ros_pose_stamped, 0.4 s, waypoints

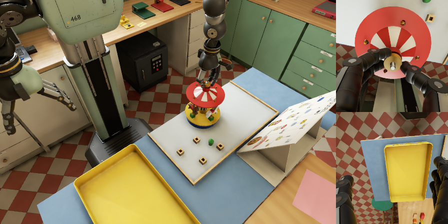R 425 -298 397, 0 0 -100, 0 100 0, 126, tips 0 -75 145, 23 74 147, 0 74 147, -23 74 147. L 485 278 229, -1 0 -100, 14 -99 0, 23, tips 0 22 145, 23 -10 146, 0 -19 147, -23 -84 143. Base. Camera 913 -256 811, -52 40 -76, 62 78 -2
right_pose: {position: {x: 0.4253, y: -0.2981, z: 0.3967}, orientation: {x: 0.000, y: -1.000, z: 0.000, w: 0.001}}
right_gripper: {position: 0.1261}
right_thumb: {thumb_x: 0.0000, thumb_y: -0.0753, thumb_z: 0.1451}
right_index: {index_x: 0.0230, index_y: 0.0737, index_z: 0.1467}
right_middle: {middle_x: 0.0000, middle_y: 0.0737, middle_z: 0.1467}
right_ring: {ring_x: -0.0230, ring_y: 0.0737, ring_z: 0.1467}
left_pose: {position: {x: 0.4852, y: 0.2781, z: 0.2295}, orientation: {x: -0.998, y: -0.068, z: 0.003, w: 0.002}}
left_gripper: {position: 0.0233}
left_thumb: {thumb_x: 0.0000, thumb_y: 0.0221, thumb_z: 0.1447}
left_index: {index_x: 0.0230, index_y: -0.0100, index_z: 0.1461}
left_middle: {middle_x: 0.0000, middle_y: -0.0189, middle_z: 0.1467}
left_ring: {ring_x: -0.0230, ring_y: -0.0836, ring_z: 0.1434}
base: {forward: 0.0000, left: 0.0000, turn_left: 0.000}

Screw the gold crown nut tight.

right_pose: {position: {x: 0.4251, y: -0.2983, z: 0.3966}, orientation: {x: 0.000, y: -1.000, z: 0.000, w: 0.000}}
right_index: {index_x: 0.0230, index_y: 0.0736, index_z: 0.1468}
right_middle: {middle_x: 0.0000, middle_y: 0.0736, middle_z: 0.1468}
right_ring: {ring_x: -0.0230, ring_y: 0.0736, ring_z: 0.1467}
left_pose: {position: {x: 0.4864, y: 0.2824, z: 0.2296}, orientation: {x: -0.961, y: 0.278, z: -0.001, w: -0.001}}
left_gripper: {position: 0.0091}
left_thumb: {thumb_x: 0.0000, thumb_y: 0.0151, thumb_z: 0.1427}
left_index: {index_x: 0.0230, index_y: -0.0070, index_z: 0.1451}
left_middle: {middle_x: 0.0000, middle_y: -0.0129, middle_z: 0.1447}
left_ring: {ring_x: -0.0230, ring_y: -0.0882, ring_z: 0.1403}
base: {forward: 0.0000, left: 0.0006, turn_left: 0.001}
